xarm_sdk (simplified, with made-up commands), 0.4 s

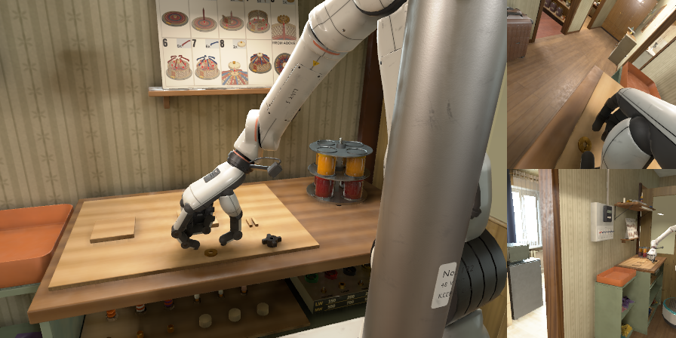R 460 212 25, -1 0 -100, 0 100 0, 24, tips 24 34 155, 24 98 156, 9 62 105, -14 57 93, -31 55 84. Base. Camera -219 321 443, 90 -28 -32, -30 -96 1
arm.set_servo_cartesian([459.5, 212.2, 24.7, -179.9, -0.3, -180.0])
arm.set_gripper_position(153)
arm.move_thumb(23.7, 34.2, 154.6)
arm.move_index(23.7, 98.3, 156.3)
arm.move_middle(9.1, 61.7, 105.0)
arm.move_ring(-13.8, 56.6, 93.4)
arm.move_little(-30.7, 55.0, 84.4)
base.move(0.0, 0.0, 0.0)

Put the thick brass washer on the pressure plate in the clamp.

arm.set_servo_cartesian([458.1, 210.5, 8.4, -179.9, -0.3, -179.8])
arm.move_thumb(23.7, 34.2, 154.7)
arm.move_index(23.8, 98.8, 156.2)
arm.move_middle(9.2, 61.7, 105.1)
arm.move_ring(-13.9, 56.8, 93.3)
arm.move_little(-30.4, 55.0, 84.4)
